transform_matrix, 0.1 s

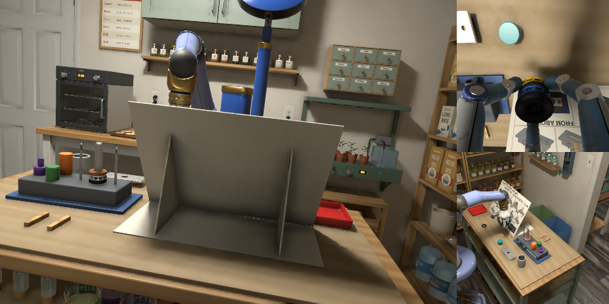R 467 152 118, 0 -1 -100, 16 99 -1, 36, tips 0 -24 146, 23 13 147, -23 13 146. Base. Camera 1144 658 313, -87 -45 -18, -47 88 11
matrix: -0.988 0.156 0.004 0.467 0.156 0.988 -0.014 0.152 -0.006 -0.013 -1.000 0.118; gripper: 0.036; thumb: 0.000 -0.024 0.146; index: 0.023 0.013 0.147; middle: -0.023 0.013 0.146
base: 0.000 0.000 0.000

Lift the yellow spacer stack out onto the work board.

matrix: -0.987 0.161 0.004 0.445 0.160 0.987 -0.001 0.172 -0.004 -0.001 -1.000 0.077; gripper: 0.021; thumb: 0.000 -0.015 0.142; index: 0.009 0.006 0.141; middle: -0.009 0.006 0.140
